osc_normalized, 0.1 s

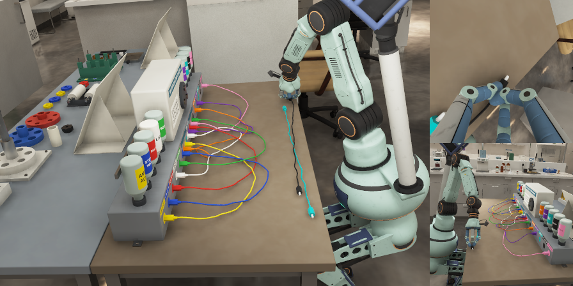R 125 -443 23, -12 -56 -82, -93 -23 29, 6, tips 0 -6 145, -11 -6 127, -7 12 149. Base. Camera 560 1313 767, -4 -88 -47, -99 9 -9

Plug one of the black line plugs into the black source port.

[0.000, -0.001, 0.044, -0.023, -0.015, 0.000, 1.00, 0.000, 0.000, 0.000, 0.000, 0.000, 0.000, 0.000, 0.000, 0.000, 0.000, 0.000, 0.000]
